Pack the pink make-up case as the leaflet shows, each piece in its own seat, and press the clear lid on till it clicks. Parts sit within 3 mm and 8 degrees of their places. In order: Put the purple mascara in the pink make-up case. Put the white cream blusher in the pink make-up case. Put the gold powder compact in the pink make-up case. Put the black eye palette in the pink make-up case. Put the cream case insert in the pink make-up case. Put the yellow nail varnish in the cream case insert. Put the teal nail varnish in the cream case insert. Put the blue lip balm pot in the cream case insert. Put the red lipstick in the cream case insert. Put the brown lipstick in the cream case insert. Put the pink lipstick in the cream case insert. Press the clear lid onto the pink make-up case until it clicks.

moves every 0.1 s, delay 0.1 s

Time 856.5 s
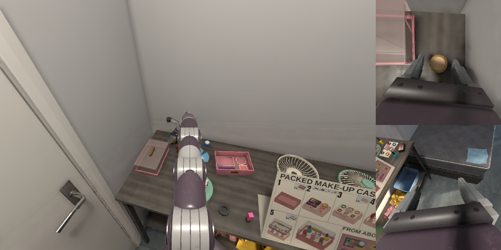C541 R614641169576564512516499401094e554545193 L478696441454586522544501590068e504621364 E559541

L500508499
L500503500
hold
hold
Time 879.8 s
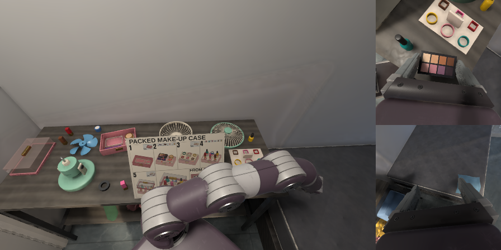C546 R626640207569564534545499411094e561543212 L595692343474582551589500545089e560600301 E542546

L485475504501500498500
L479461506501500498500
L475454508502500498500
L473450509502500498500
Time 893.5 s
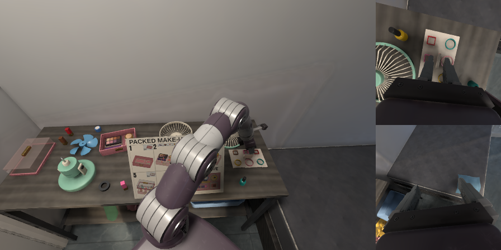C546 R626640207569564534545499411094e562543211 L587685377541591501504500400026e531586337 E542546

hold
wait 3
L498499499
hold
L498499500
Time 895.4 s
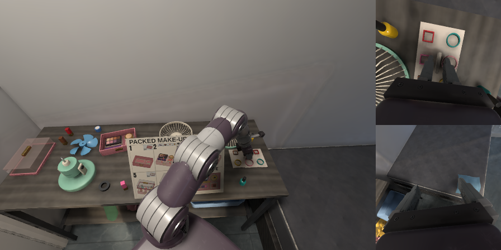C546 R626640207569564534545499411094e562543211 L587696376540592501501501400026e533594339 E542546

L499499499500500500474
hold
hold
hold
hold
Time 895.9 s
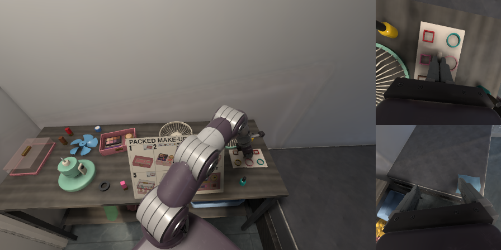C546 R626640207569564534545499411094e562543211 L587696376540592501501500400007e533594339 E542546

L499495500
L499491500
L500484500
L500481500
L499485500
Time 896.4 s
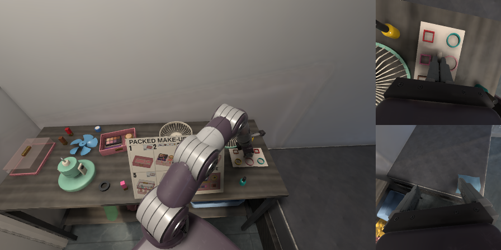C546 R626640207569564534545499411094e561543211 L587693376540592501501501400007e532592339 E542546

hold
hold
hold
L500487499
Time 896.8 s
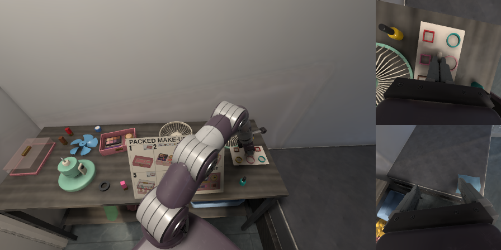C546 R626640207569564534545499411094e562543211 L587690376540592501501500400007e532589338 E542546

L500474499
L500461500
L499455500
L500455500
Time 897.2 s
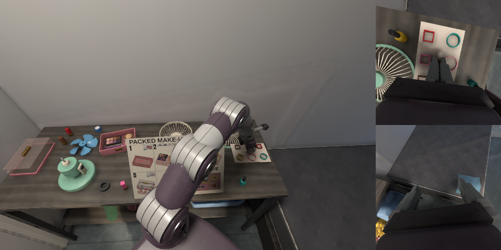C546 R626640207569564534545499411094e561543211 L587681376540592501501501400007e530583336 E542546

L500460500
L500468500
L499476500
L499486500
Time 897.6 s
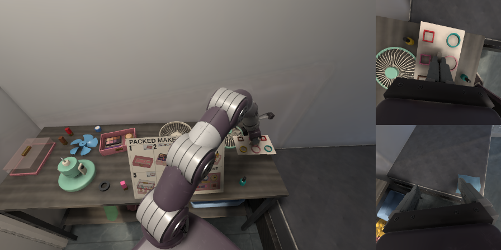C546 R626640207569564534545499410094e562543211 L587664376540592501501501400007e527572332 E542546

hold
hold
hold
L500496503501498497500
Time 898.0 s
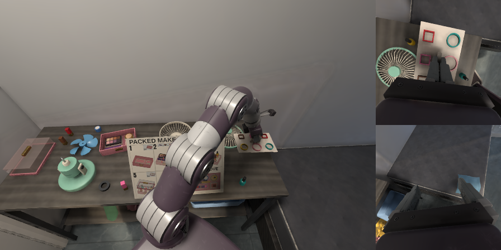C546 R626640207569564534545499411094e562543211 L587662376540592501501501400007e527572332 E542546

L500492507502495494500
L498487514504491491500
L496483519506488489500
L492482522506487489500
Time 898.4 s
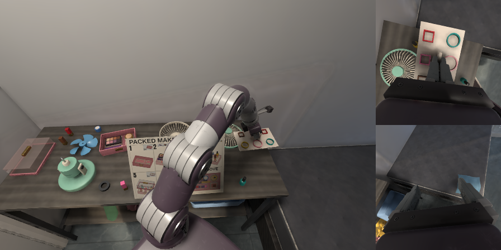C546 R626640207569564534545499411094e561543211 L587658380548587508510504401007e524570332 E542546

L489480525507485490500
L482479529508482490500
L475478531508480491500
L467478531508478492500
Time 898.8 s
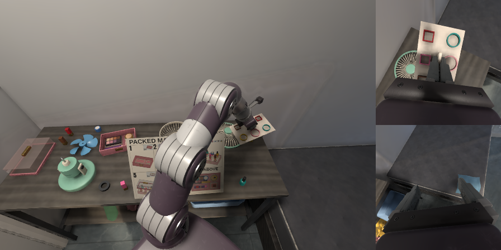C546 R626640207569564534545499411094e561543211 L582651392557577529534510406007e519566330 E542546

L462479531507477494500
L456481528506476495500
L451482526506476496500
L447484522505475498500
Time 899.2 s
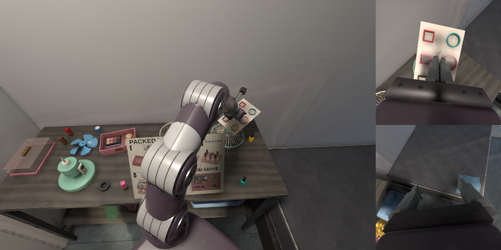C546 R626640207569564534545499411094e562543211 L567643405550568553564513424007e511564326 E542546

L443486519503475499500
L441489514501475499500
L438490510500475499500
L437492506499475499500
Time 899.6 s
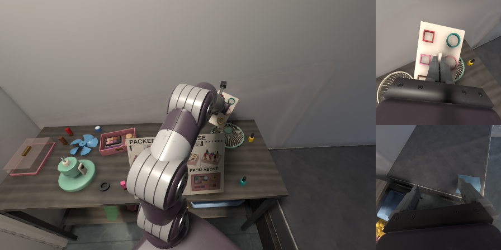C546 R626640207569564534545499411094e562543211 L543638413530565570586513451007e503563321 E542546

L437493503498474499500
L437494500497474499500
L438495497497475499500
L438496494497475499500
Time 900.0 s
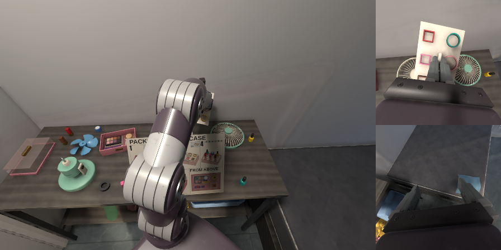C546 R626640207569564534545499411094e562543211 L517635415505568574598510484007e498558319 E542546

L440496493496475498500
L441496492496475497500
L443497492497475496500
L444498493498475496500
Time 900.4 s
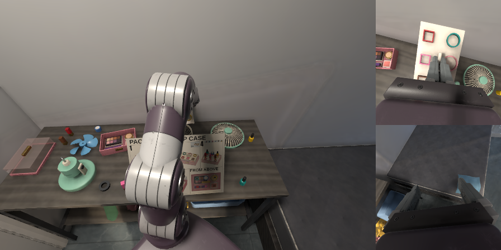C546 R626640207569564534545499411094e562543211 L492634412483572567598506519007e493554318 E542546

L445499495499475496500
L446500496500475496500
L448502498501475496500
L449504499501475496500
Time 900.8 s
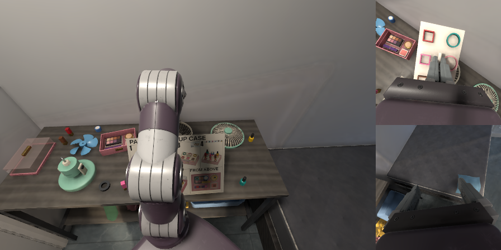C546 R626640207569564534545499411094e562543211 L470635411465575556586500552007e488553321 E542546

L449507499501475497500
L449510499502475497500
L450513499502475497500
L452517499501475496500
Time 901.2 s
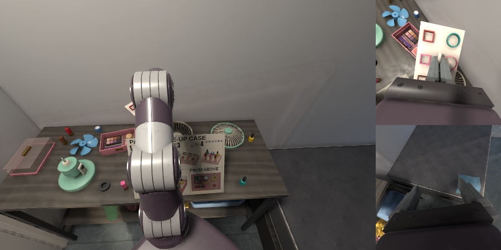C546 R626640207569564534545499411094e562543211 L449639411452577542562495579007e482557328 E542546

L454520499501475496500
L456524497500475496500
L459527496500475496500
L462531495499476495500
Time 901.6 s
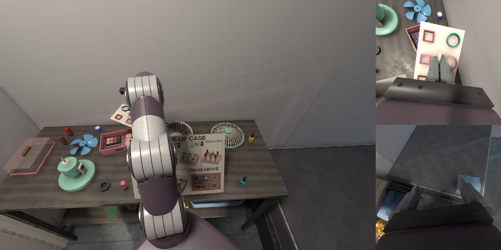C546 R626640207569564534545499411094e562543211 L430648410446581522529493595007e475566338 E542546

L464533495498476494500
L467536496498477493500
L471537496498478492500
L477535496498481491500
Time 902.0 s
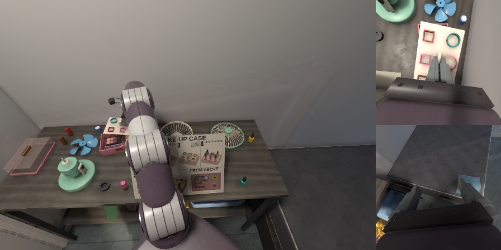C546 R626640207569564534545499411094e562543211 L416663409451587501495496600007e465581348 E542546

L483531497498484492500
L490528498499490495500
L495526499500495498500
L499520499
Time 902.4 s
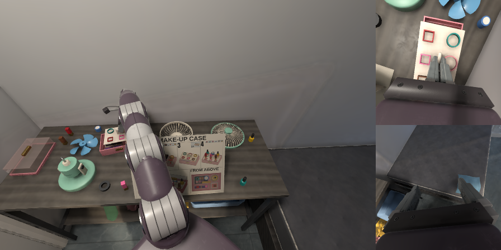C547 R626640206569564534545499411094e563543210 L409676408462592490475501597007e457600354 E542546

L500512499
L501505500
L501502500
hold
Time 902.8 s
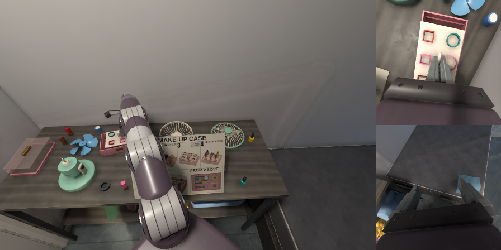C546 R626640207569564534545499411094e562543211 L409682408462592490475500597007e456605355 E542546

hold
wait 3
L502498498
hold
hold
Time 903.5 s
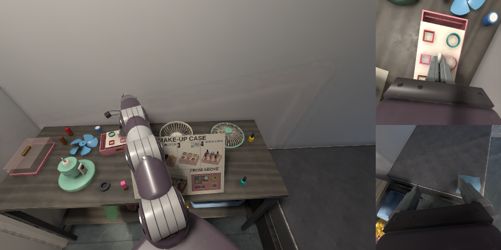C547 R626640206569564534545499411094e562543211 L409682408462592490475500597007e456605355 E542546

hold
hold
L494496501503500499500
L487494502506499498500
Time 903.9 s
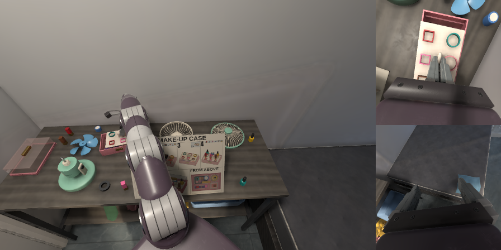C547 R626640207569564534545499411094e562543211 L409682408462592490475500597007e456604355 E542546

L485495499508499497500
L486498496507499498500
L490501495504500499500
L494503496
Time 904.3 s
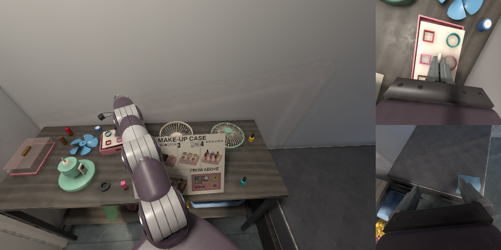C546 R626640207569564534545499411094e563543211 L403681408465594498473492596007e452602352 E542546

L497504494
L497502492
L498502494
L499504497499500501500
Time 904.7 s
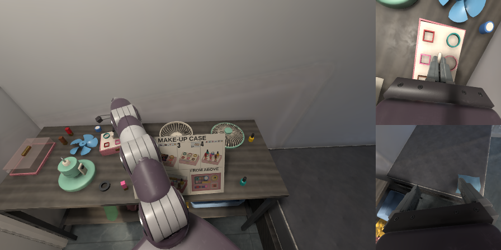C547 R626640206569564534545499410094e562543211 L401683406465594499474491596007e451601351 E542546

L501508499496500501500
L501509499494500502500
L501510500494500503500
L502508500495500503500
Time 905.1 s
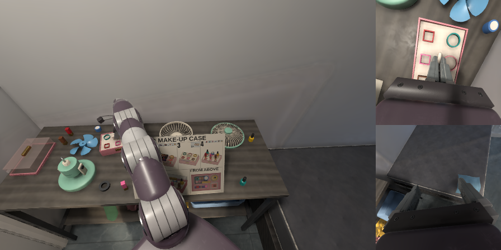C547 R626640206569564534545499411094e562543210 L401686406463593494475496597007e451606352 E542546

L502504500497500502500
L501501500
hold
hold
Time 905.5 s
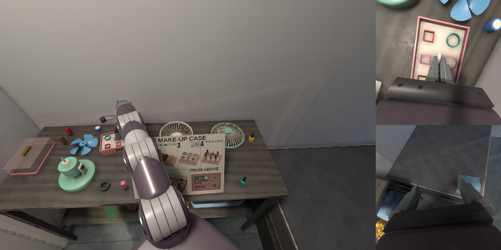C546 R626640207569564534545499411094e562543211 L401688407462592491475499597007e452611354 E542546

L500499499499500500512
L500499499500500500500
hold
hold
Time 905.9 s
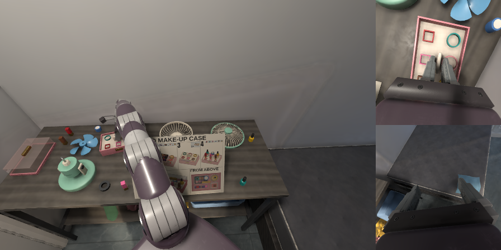C547 R626640207569564534545499411094e562543211 L401688406462592491475499597019e452611354 E542546

hold
hold
hold
L501486500
L504474500500501500514
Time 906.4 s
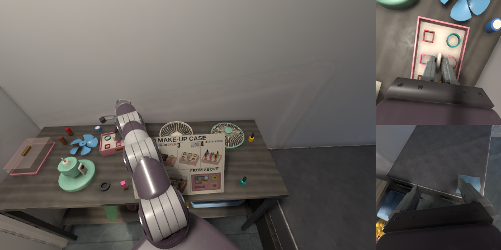C546 R626640207569564534545499411094e562543211 L401688406462592491475499597019e452610354 E542546

L518468500500505501500
L534472500499509502500
L545478501499513502500
L551485501499515502500
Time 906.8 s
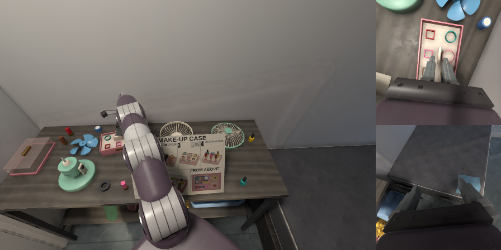C546 R626640206569564534545499410094e563543211 L408677407460591494481498598021e457597353 E542546

L553489501499516502500
L553490501500515502500
L553490502500515502500
L554490502500516502500
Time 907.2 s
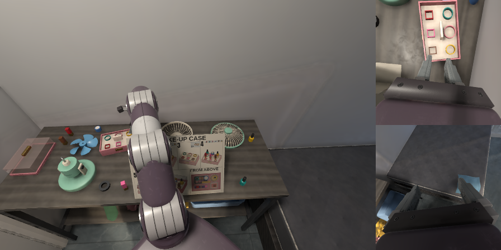C546 R626640207569564534545499410094e562543211 L432672407456589504506498600033e472582349 E542546

L554490502500516502500
L554490501500515502500
L554490501500515502500
L554490502500516502500
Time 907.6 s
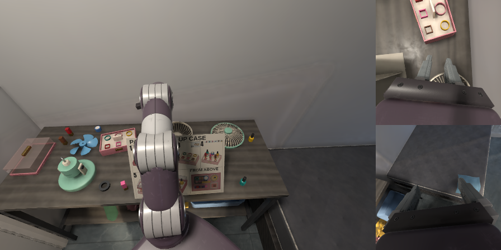C546 R626640207569564534545499410094e562543211 L451669407454588513525499597033e482576346 E542546

L554490503500516502500
L555490503501516502500
L555490502501515502500
L555490502501516502500
